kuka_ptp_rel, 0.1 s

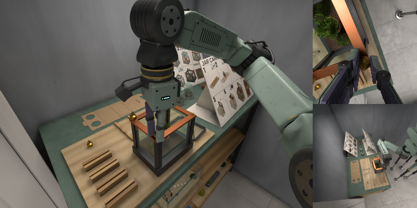R joints 45 101 -59 127 118 -107 -162, 532 113 182, 0 0 -100, -95 32 0, 17. Torso joints 604. Base. Camera 312 295 444, 66 -53 -53, -63 -77 -1

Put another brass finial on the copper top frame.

PTP_REL {A1 -0.08, A2 -0.24, A3 -0.36, A4 0.14, A5 -0.39, A6 0.14, A7 0.02}
GRIP(0.0)
